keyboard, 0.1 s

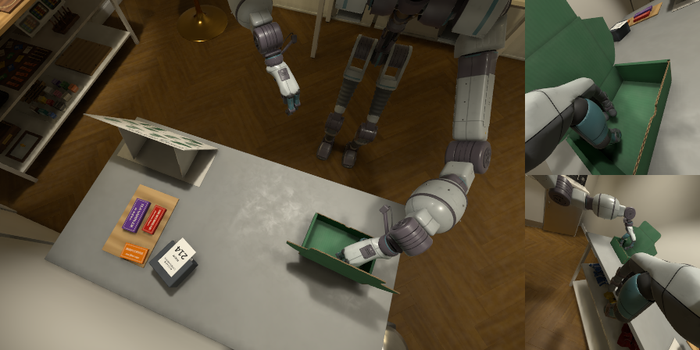R 63 866 650, 4 100 -8, 40 -9 -91, 28, tips 22 34 153, 30 82 155, 6 82 155. L 265 995 93, 0 100 0, 91 0 41, 29, tips 21 -33 153, 30 -83 154, 6 -83 154. Base. Camera 1893, -4 93 38, 100 5 0

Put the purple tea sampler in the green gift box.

L> d4 r20 w4 z33 thumb 0 6 -1 index 0 -6 -1 middle 0 -4 -1
